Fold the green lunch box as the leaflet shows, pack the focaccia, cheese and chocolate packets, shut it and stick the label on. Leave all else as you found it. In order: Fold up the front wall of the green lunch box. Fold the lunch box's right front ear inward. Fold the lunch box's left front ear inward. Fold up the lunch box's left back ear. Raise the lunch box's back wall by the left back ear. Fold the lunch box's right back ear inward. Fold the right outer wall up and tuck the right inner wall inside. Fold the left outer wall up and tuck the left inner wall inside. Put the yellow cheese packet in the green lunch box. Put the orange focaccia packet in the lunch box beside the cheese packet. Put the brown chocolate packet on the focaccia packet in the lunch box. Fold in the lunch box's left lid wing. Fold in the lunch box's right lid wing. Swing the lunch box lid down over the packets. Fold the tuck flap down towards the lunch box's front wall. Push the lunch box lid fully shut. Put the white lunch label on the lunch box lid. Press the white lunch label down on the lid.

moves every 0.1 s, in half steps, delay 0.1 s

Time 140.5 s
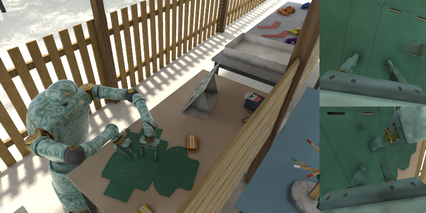C540 R450784471553582479577443471044e392714421 L469790476490596475407500535079e445729555

R503504499
hold
hold
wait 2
R470488523503500510500
R437478547507500520500
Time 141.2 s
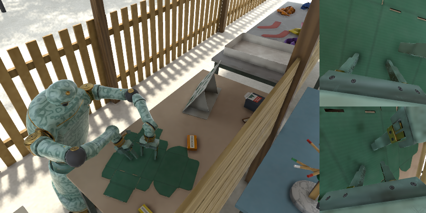C540 R449785471553582479577443470044e392714421 L469790476490596475407500535079e445729555

R426484557513500528500
R432500555514500535500
R434512554514500537500
R435514557514500537500
R438516555514500537500
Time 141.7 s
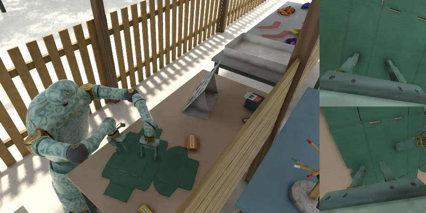C540 R431783485529595489589469466044e393713424 L469790476490596475407500535079e445729555

R443520547515500534500
R463530531509500521500
R482536514
R499526502501500503500
R510512495
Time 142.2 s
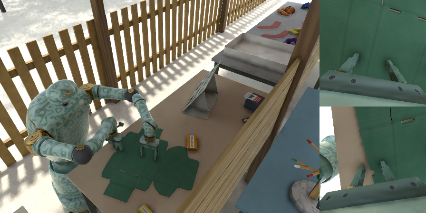C540 R420789494510599496593489464044e396720428 L469790476490596475407500535079e445729555

R516506493
R521506491
R521506491
R521504489
R518504492
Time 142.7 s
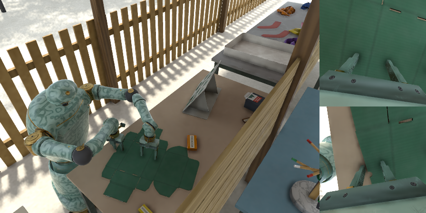C540 R423790493509600497593491464045e396720428 L469790476490596475407500535079e445729555

hold
hold
R513504494 L497534501
R516504493 L497536501
R521504491
R523502490 L497538501
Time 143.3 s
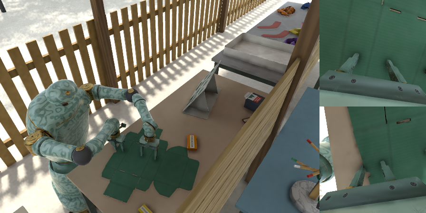C540 R424790493508600497593491464045e396720428 L469790476490596475407500535079e445729555

R523496490
R523486492 L497538501
R523476490
R525472490
R523480490
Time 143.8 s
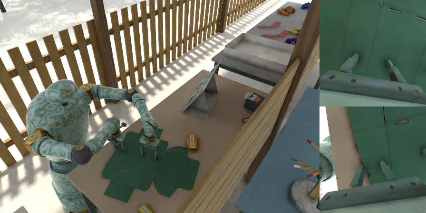C540 R424787492507600497593492464046e396719427 L470790476490596475406500535079e445729555

R523492492
hold
hold
R525482490
R530464488
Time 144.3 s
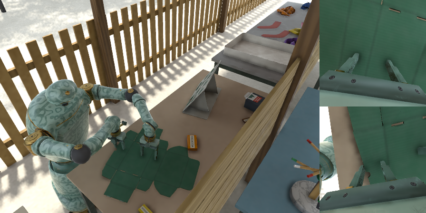C540 R425784492507600497593492464046e396717427 L470790476490596475406500535079e445729555

R540454485
R537458482
R496470483497500490500
R448484484496500488500e481486471
R438506483494500487500
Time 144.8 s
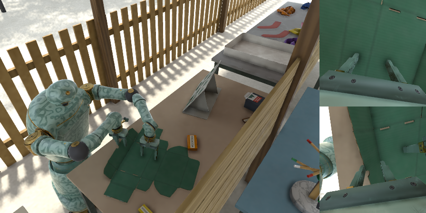C540 R428775490510599496593490464044e394711426 L470790476490596475406500535079e445729555

R457530479494500487500
R470544478494500487500
R474546479495500485500
R489546485493502480500
R505542491489500474500
